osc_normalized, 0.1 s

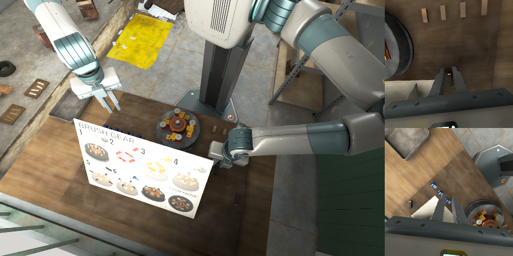R 600 -100 163, 0 0 -100, -87 50 0, 20. L 505 327 27, 4 -9 -99, -38 92 -10, 22. Base. Camera 729 333 746, -37 -23 -90, -58 81 3

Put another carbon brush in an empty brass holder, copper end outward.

[0.000, 0.000, 0.000, 0.000, 0.000, 0.000, 0.69, -0.002, 0.001, 0.000, 0.005, -0.002, 0.000, 0.65, 0.000, 0.000, 0.000]
